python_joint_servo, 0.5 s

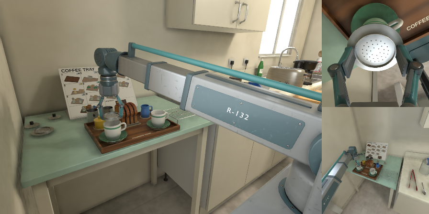R joints -16 100 116 116 0 -100 47, 705 190 125, 0 0 -100, -50 -86 0, 66. Torso joints 616. Base. Camera 20 427 398, 77 -55 -33, -58 -82 1
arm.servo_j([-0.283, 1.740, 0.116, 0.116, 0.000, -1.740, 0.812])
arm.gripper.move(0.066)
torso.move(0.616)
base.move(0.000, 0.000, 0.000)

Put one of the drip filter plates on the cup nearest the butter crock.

arm.servo_j([-0.283, 1.701, 0.114, 0.114, 0.000, -1.701, 0.812])
arm.gripper.move(0.055)
